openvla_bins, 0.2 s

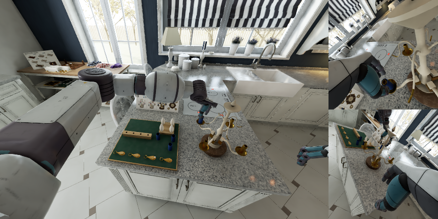R 593 239 420, 0 77 64, -46 -57 68, 69, tips 22 13 154, 30 103 155, 6 102 155. L 261 33 736, 0 77 64, -68 47 -56, 41, tips 22 -27 153, 30 -88 155, 5 -88 154. Base. Head 13 40. Camera 696, 0 -77 -64

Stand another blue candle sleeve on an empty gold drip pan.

128 128 128 128 128 128 149 128 128 128 128 128 128 128 128 128 116 118 119 127 120 121 88 128 128 128 128 128 128 128 128 128 128 128 128 128 128
